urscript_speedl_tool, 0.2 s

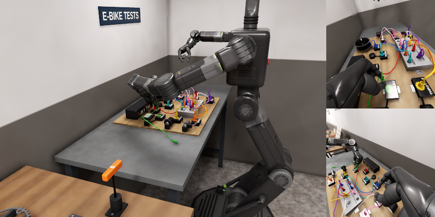R 148 307 1768, 8 82 -57, -99 0 -15, 12, tips 15 28 124, 15 66 125, 6 43 74, -10 40 66, -21 39 59. L -49 509 1403, 42 91 -5, -10 0 -99, 1, tips 16 -35 124, 16 -57 125, 6 -45 63, -10 -43 56, -22 -42 51. Base. Camera 1421, -1 35 94, 100 2 0

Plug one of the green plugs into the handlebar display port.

speedl(in_tool([0.000, 0.000, 0.000, 0.00, 0.00, 0.00]), a=5) # right
rq_move(222) # right
set_thumb([0.000, 0.000, 0.000]) # right
set_index([0.000, 0.000, 0.000]) # right
set_middle([0.000, 0.000, 0.000]) # right
set_ring([0.000, 0.000, 0.000]) # right
set_little([0.000, 0.000, 0.000]) # right
speedl(in_tool([0.000, 0.000, 0.000, 0.00, 0.00, 0.00]), a=5) # left
rq_move(255) # left
set_thumb([0.000, 0.000, 0.000]) # left
set_index([0.000, 0.000, 0.000]) # left
set_middle([0.000, 0.000, 0.000]) # left
set_ring([0.000, 0.000, 0.000]) # left
set_little([0.000, 0.000, 0.000]) # left
set_base([0.000, 0.000, 0.00])
